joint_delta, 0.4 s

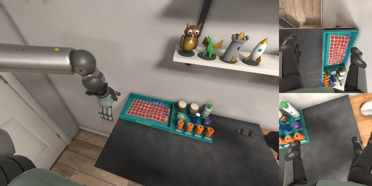R joints 105 84 -105 133 -67 -26 -125, 497 -377 175, 56 -4 -83, -16 -98 -6, 126, tips 0 -76 145, 23 102 129, 0 74 147, -23 102 129. L joints 121 61 -121 132 -71 -8 -23, 476 281 171, 31 0 -95, 95 -1 31, 126, tips 0 76 145, 23 -74 147, 0 -74 147, -23 -74 147. Torso joints 790. Base. Camera 132 25 652, 69 22 -69, 31 -95 0

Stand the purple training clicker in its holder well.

R499505500499500501495500t500500500m500500500r500500500 L501504500505497501501500t500500500i500500500m500500501r500500500 B500500500
